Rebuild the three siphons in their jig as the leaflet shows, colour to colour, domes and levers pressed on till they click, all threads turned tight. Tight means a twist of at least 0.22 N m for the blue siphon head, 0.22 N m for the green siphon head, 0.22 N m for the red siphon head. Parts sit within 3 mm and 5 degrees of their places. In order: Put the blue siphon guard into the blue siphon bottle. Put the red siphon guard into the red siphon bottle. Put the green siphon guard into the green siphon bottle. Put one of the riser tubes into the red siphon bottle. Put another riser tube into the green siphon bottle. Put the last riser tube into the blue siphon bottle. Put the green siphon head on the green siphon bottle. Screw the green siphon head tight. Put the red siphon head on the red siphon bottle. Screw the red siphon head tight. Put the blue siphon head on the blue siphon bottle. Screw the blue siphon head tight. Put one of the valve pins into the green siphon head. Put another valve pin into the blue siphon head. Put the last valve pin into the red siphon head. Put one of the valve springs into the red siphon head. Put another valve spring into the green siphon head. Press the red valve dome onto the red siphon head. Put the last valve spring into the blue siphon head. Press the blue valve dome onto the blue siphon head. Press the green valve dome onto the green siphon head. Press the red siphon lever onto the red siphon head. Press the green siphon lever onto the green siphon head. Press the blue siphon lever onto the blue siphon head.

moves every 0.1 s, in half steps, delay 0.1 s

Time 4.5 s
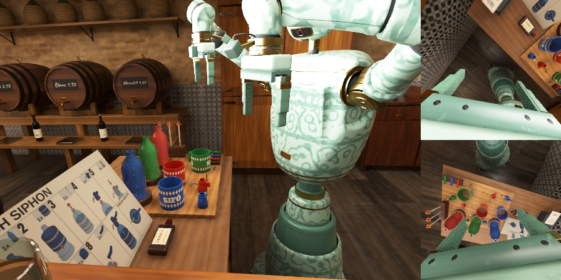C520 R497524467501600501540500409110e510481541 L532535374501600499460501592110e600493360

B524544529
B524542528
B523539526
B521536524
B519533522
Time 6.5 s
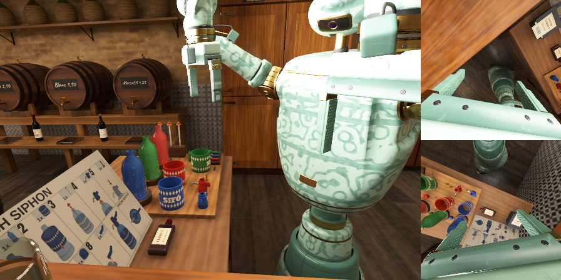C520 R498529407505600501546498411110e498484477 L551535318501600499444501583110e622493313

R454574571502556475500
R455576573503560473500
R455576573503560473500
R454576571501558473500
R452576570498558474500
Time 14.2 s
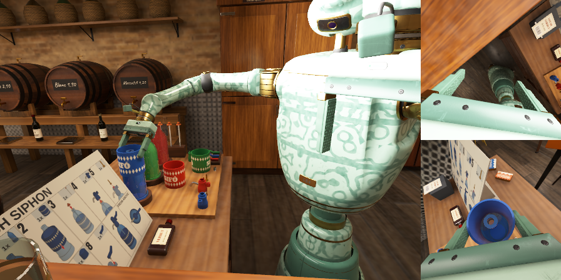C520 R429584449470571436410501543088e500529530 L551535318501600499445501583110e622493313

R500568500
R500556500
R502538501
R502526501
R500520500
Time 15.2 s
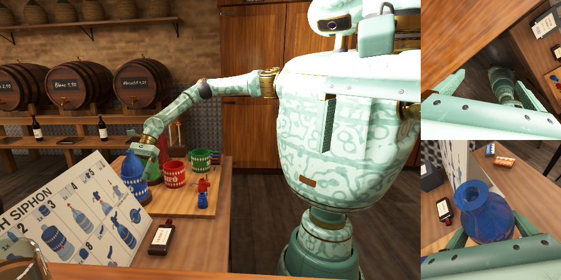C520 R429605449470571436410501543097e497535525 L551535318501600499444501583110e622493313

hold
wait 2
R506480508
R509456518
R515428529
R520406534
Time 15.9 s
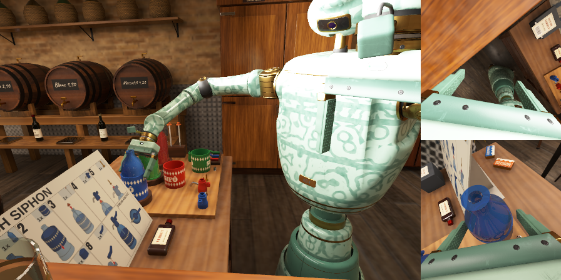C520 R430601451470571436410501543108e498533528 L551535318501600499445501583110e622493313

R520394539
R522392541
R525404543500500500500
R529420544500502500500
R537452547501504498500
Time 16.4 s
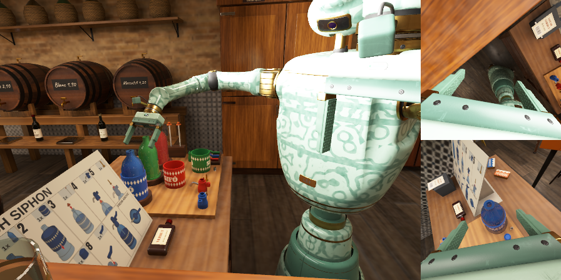C520 R435575461469571436410500544108e509527540 L551535318501600499444501583110e622493313

R545484547501508498500
R555520549500510500500
R563550551500512500500e571516546
R566570553500514500500e574516543
R568578553501516498500e576514537 Le501502498
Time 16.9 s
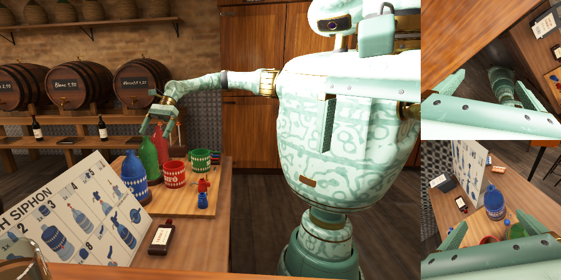C520 R447574474464571439414500551108e524529552 L551535318501600499445501583110e622493313

R567578551500514500500
R566574548498514499500
R557566543501512498500
R545554535501510498500
R532538524500508500500
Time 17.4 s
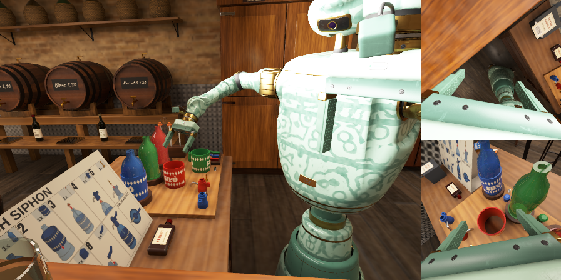C520 R464593487456571445421500562108e542531559 L551535318501600499445501583110e622493313

R522524516e523504506
R512512508e510506501
hold
hold
hold
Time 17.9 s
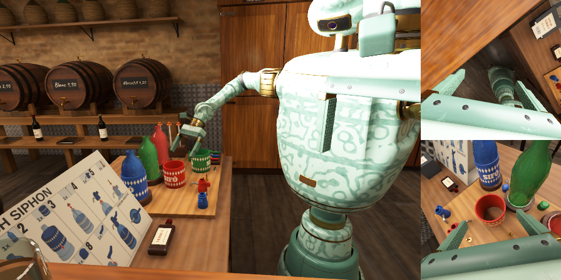C520 R469599490454571446424500565108e547531560 L551535318501600499444501583110e622493313

hold
R493514491
R484530480500502500500
R478538471
R478538471
R478534473
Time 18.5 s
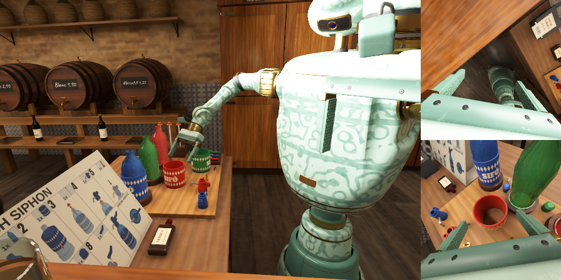C520 R466605487454571446424500565108e540532558 L551535318501600499445501583110e622493313

R478530478e452500481
R483526481e452494479
R489522483
R493512491
hold
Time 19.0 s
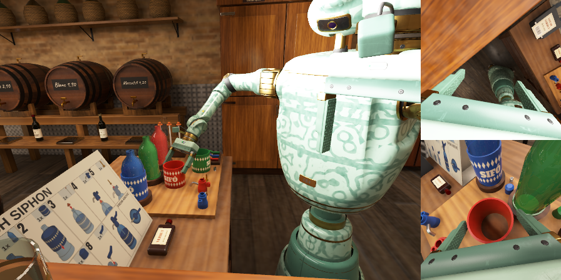C520 R462613481454571446424500565108e528533554 L551535318501600499445501583110e622493313

hold
R502498501500500500460
R500498500500500500460
R500498500500500500460
R500500500500500500490
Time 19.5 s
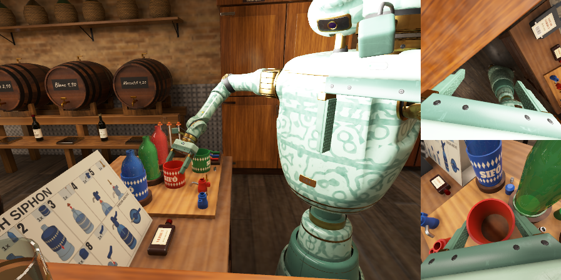C520 R461613480454571446424500565088e527533553 L551535318501600499444501583110e622493313

R502500501500500500490
R502500501500500500490
hold
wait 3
R500476500
R500450500
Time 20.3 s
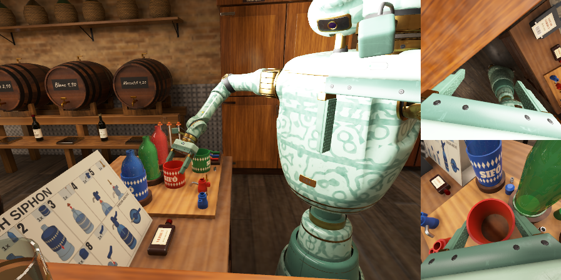C520 R461613480454571446424500565088e527533553 L551535318501600499445501583110e622493313

R502418501
R502394501500500500500
R500384506
R493384514500502500500e536492513
R483394530498506499500e536502513
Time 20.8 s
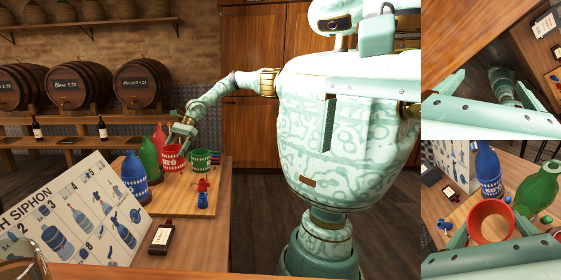C520 R461591481454571447424500565088e536529557 L551535318501600499444501583110e622493313

R475406548498510499500
R465422570500514500500
R456434589500518500500
R451442599500522500500
R449444605500522500500e508500503
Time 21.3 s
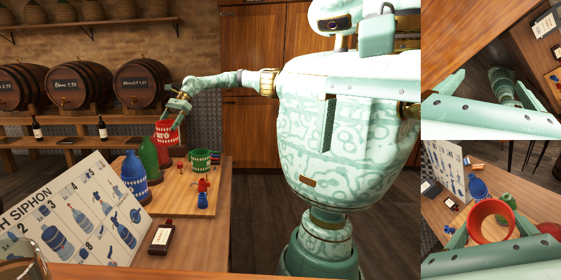C520 R454569496450572452431501573088e543528560 L551535318501600499445501583110e622493313

R448446607500522500500e498502499
R449450603499522502500
R454468590502520501500
R462486573502516501500
R475514553502512501500
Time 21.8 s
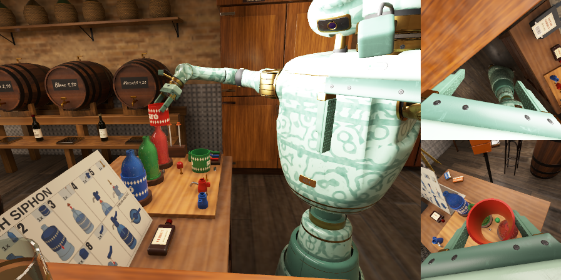C520 R441556522442571462446501584088e543527559 L551535318501600499445501583110e622493313

R485534531
R493540513
R499532504500502500500
R501518503
hold
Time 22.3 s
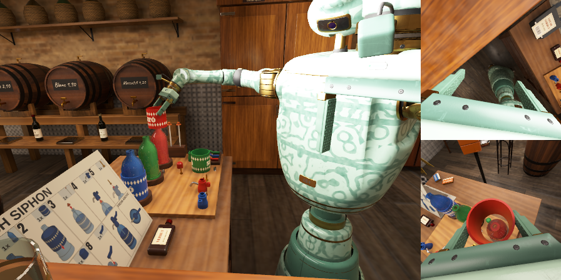C520 R437563530439572465451500587088e542527559 L551535318501600499445501583110e622493313

hold
hold
hold
R501520498e500512500
R499542497
R496562499
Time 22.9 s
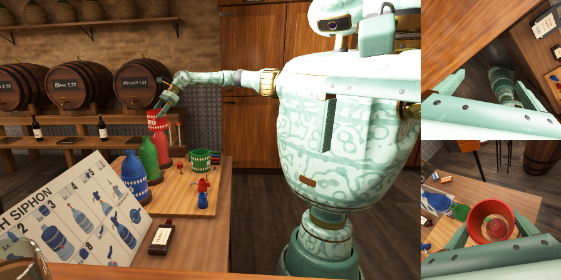C520 R437567530439572466451500587088e542528559 L551535318501600499445501583110e622493313

R497574501
R500580500
R502580501
R502580501e491520497 Le500500500
R502578501
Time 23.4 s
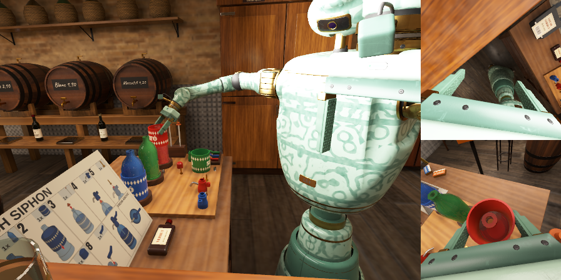C520 R436587530439571465451501587088e540531559 L551535318501600499445501583110e622493313

R500568500
R500556500
R502540501
R500528500
R500520500
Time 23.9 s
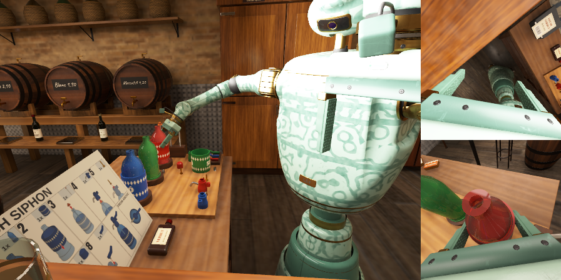C520 R436602530439571466451501587088e536535557 L551535318501600499445501583110e622493313

R500516500
hold
R500502500499500502520
hold
hold
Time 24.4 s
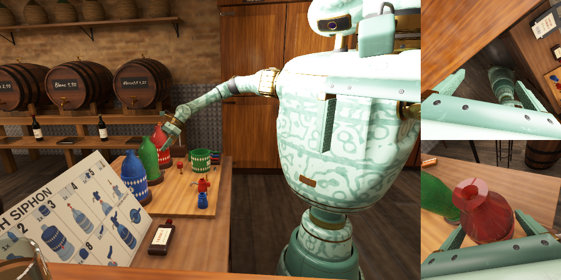C520 R436605530439571465451500587108e535536557 L551535318501600499444501583110e622493313

hold
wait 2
R502478501
R502452501
R504422501e524486510
R509404499e528484510 Le500500500
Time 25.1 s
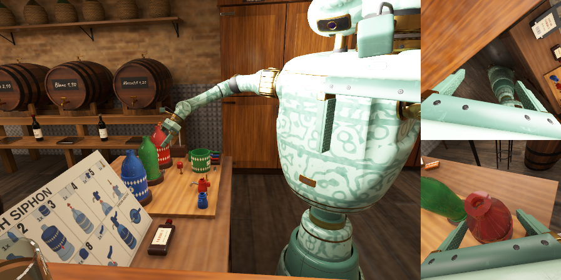C520 R436599530439571465451500587108e537534557 L551535318501600499445501583110e622493313

R524412498e540482512
R540434495e544482513
R563464490e559490514
R583492487e574496513
R601520484e590504510
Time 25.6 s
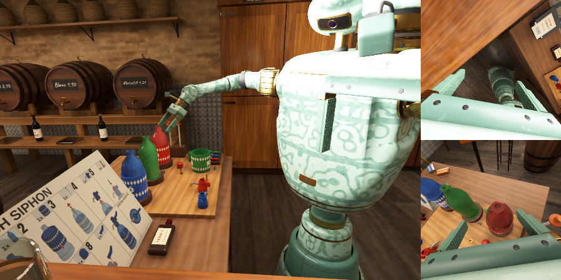C520 R447582528438571466451500587108e549530561 L551535318501600499444501583110e622493313

R612538482
R617544481
R619544482
R617544481e591480487
R613544480e569450486
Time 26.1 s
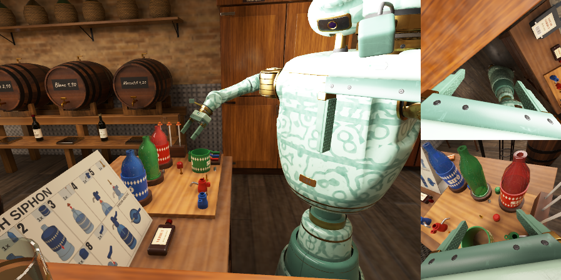C520 R476591524438571466451500587108e574530561 L551535318501600499445501583110e622493313

R597538483e549440487
R581530486e527446488
R558522491e509454493
R538514494
R518508496
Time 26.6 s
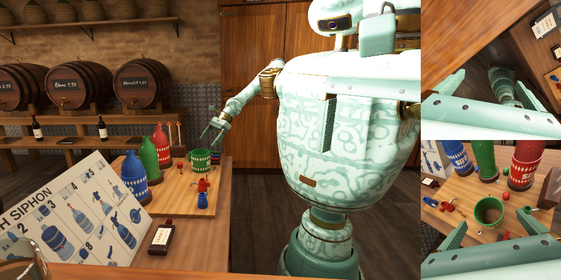C520 R497599521438571466451500587108e586517558 L551535318501600499444501583110e622493313

R507504498500498500500
R501500498
hold
hold
hold
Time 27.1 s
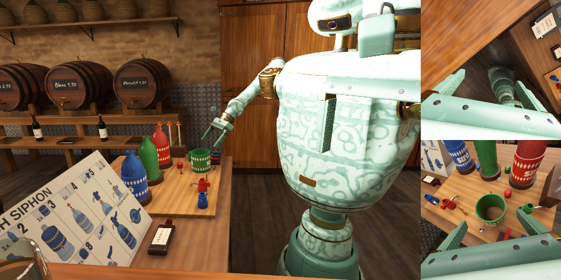C520 R499599520439571465451500587108e586516558 L551535318501600499445501583110e622493313

hold
R489516494e487520506
R477530488e482548510
R468536482500502500500e486570510
R467534484e487570506
R469534485e482562504
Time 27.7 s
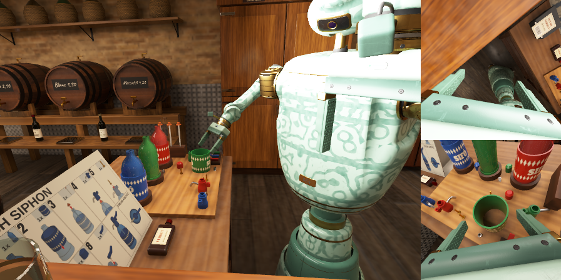C520 R493605517438571465451500587108e583524559 L551535318501600499445501583110e622493313

R474532484e476550502
R477526486e481544500
R482520492e484534499
R489510494
hold
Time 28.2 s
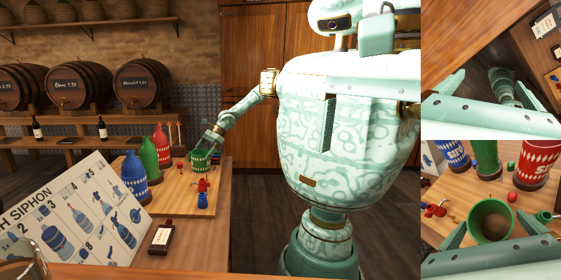C520 R487613514438571465451500587108e578537560 L551535318501600499444501583110e622493313

hold
hold
R502500501500500500460
R502500501500500500460
R500500500500500500460
R500500500500500500490
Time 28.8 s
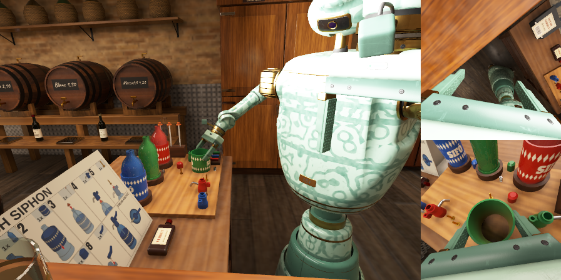C520 R487613514438571465451500587087e578538560 L551535318501600499445501583110e622493313

R500500500500500500490
R500500500500500500490
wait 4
R502476501
R502446501e498446506
R502412501e496412505
R499388497
R491378495500498500500
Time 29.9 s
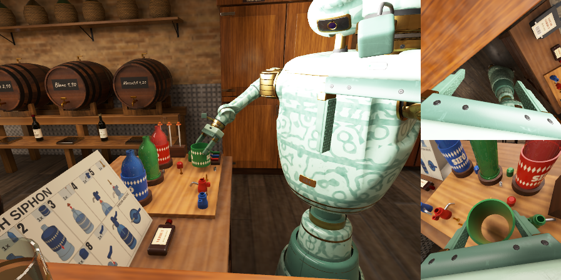C520 R487603514439571466451500587087e578528561 L551535318501600499445501583110e622493313

R481382489500496500500
R460396480499494502500
R440410473499492502500
R419426465499488502500
R403438458499486502500e406516509
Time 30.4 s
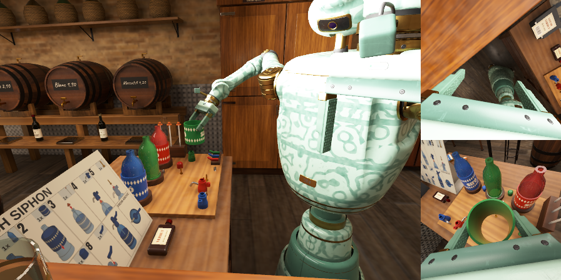C520 R480574510441572464448500585087e573507559 L551535318501600499444501583110e622493313

R394444452499486502500
R390446451499486502500
R390448451499486502500
R392450452499486502500
R403464458499486502500
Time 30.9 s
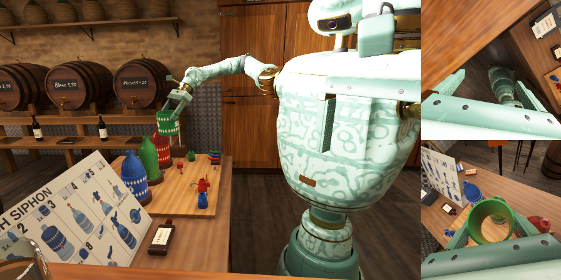C520 R452560498446572456437501578087e544512558 L551535318501600499445501583110e622493313

R417482465499490502500
R443512476499494502500
R467534486501496503500
R484540497
R496534501
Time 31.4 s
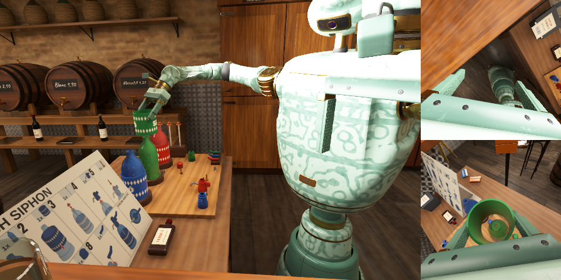C520 R433559490450571450430501571087e524519552 L551535318501600499445501583110e622493313

R502520501
hold
hold
hold
hold
R500520500
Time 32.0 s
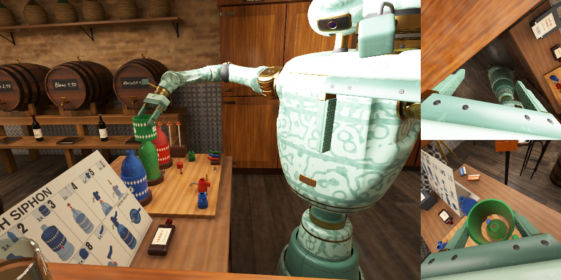C520 R433564490450571451430500571087e524520551 L551535318501600499444501583110e622493313

R500542500
R500562500
R500574500
R500580500
R500582500
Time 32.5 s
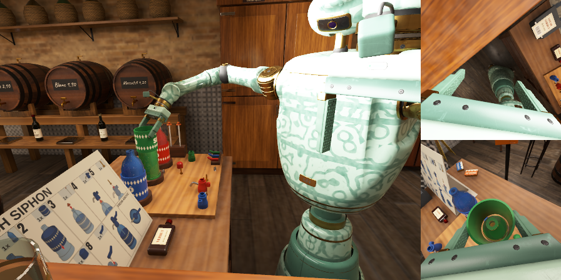C520 R432578490450571451430500571087e522521551 L551535318501600499445501583110e622493313

R502582501
R502578501
R502568501
R500556500
R500540500
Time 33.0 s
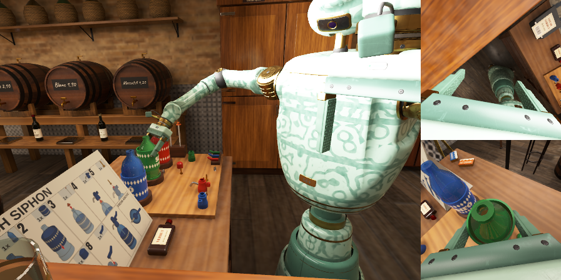C520 R433598489450571451430500571087e518526548 L551535318501600499445501583110e622493313

R502528501
R501520503
R500516500
R500508500
R502502501500500500520
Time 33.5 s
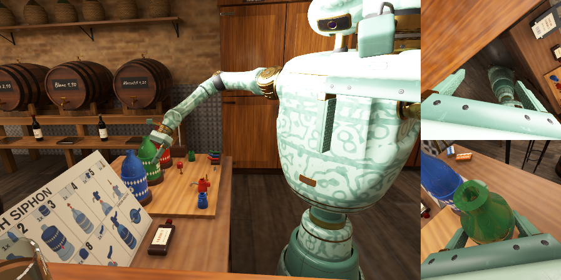C520 R433605489450571451430500572087e515529546 L551535318501600499444501583110e622493313

R502500501
hold
hold
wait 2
R511484510
R524466523
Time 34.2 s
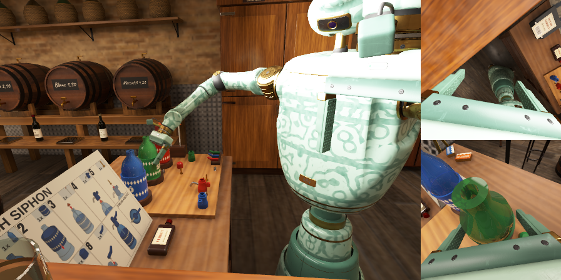C520 R433605490450571451430500572107e515529546 L551535318501600499445501583110e622493313

R539442539e551460535
R552426550
R561418557
R562416560498500499497
R555422560499502496500
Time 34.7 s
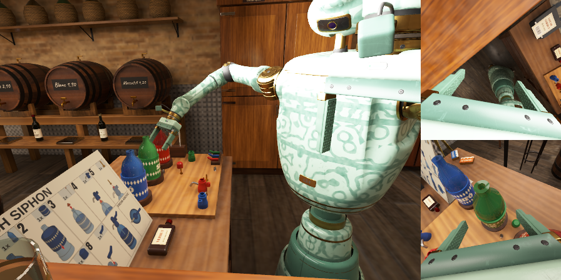C520 R443590500449571451431500572107e530518554 L551535318501600499445501583110e622493313

R548430561501508492492
R535444563500516487500
R522460565502526482490
R504478567502536475500
R493492568504544470488
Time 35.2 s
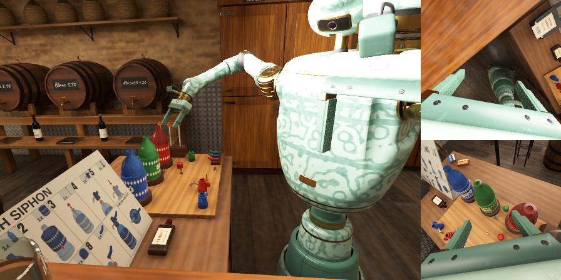C520 R454574516450576458440505580089e547506557 L551535318501600499444501583110e622493313

R487500567503548467500
R485502567504550465489
R485504567506552464500
R487504567506552464488e451486477
R487504567506552466500
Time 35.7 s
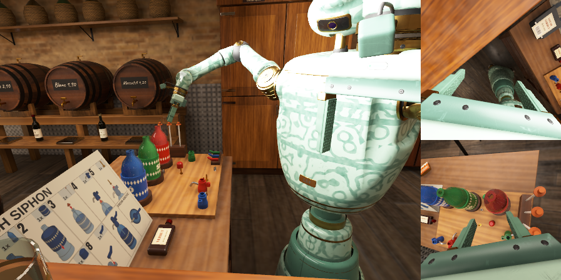C520 R451574534462590480483514597066e539496552 L551535318501600499445501583110e622493313

R487504567506552466490
R488504564506550466500
R490502560505548468493
R492500552505542472500
R494500542504534476497
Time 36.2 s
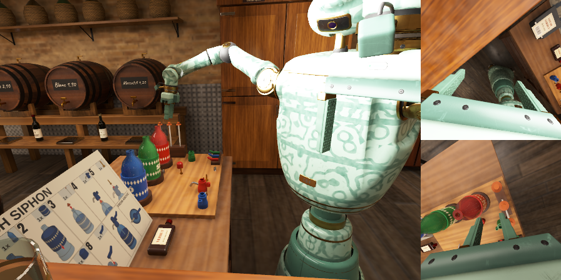C520 R448575551487599496532508594037e524498545 L551535318501600499445501583110e622493313

R494500530503524484500
R498502518501514490500
R499500510502506494500
hold
hold
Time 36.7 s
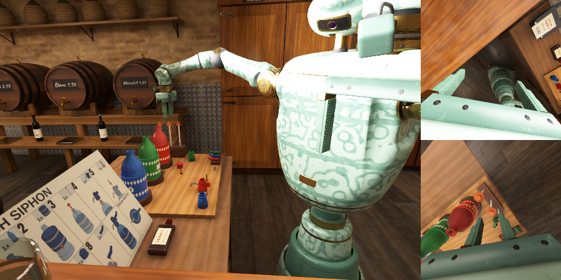C520 R447575559501600500551500586034e515503541 L551535318501600499445501583110e622493313

hold
hold
hold
R502512501499500502497
R502526501
R504534501500500500497
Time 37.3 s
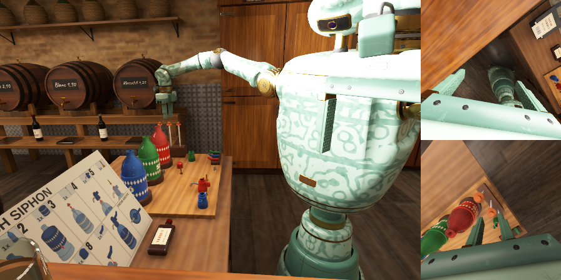C520 R447577559500600500551500586031e515504541 L551535318501600499445501583110e622493313

R502534501
R500528500500500500497
R500520500
R502510501500502500497
hold
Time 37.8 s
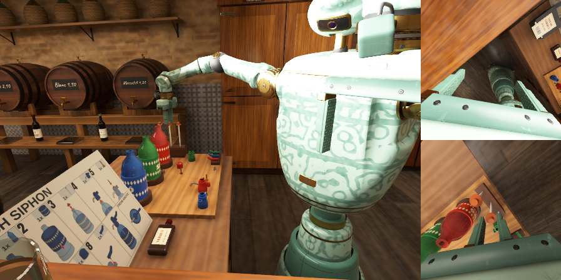C520 R447584559501600500551500586022e514508542 L551535318501600499445501583110e622493313

hold
R500498500500500500497
hold
R502500501500500500497
hold
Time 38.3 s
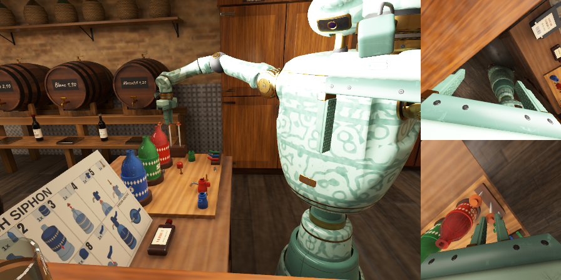C520 R447584559501600500551500586016e514508542 L551535318501600499445501583110e622493313

R500498500500500500497
R500498500
R502500501500500500497
hold
R500500500500500500497
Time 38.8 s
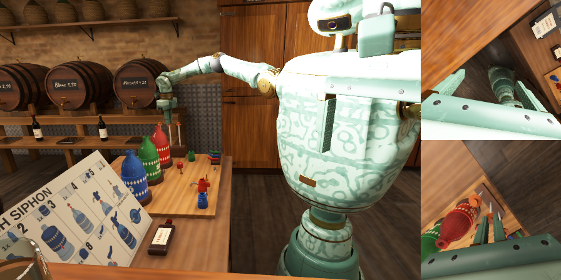C520 R447584559501600500551500586011e514508542 L551535318501600499445501583110e622493313

hold
hold
hold
R502478501
R502452501
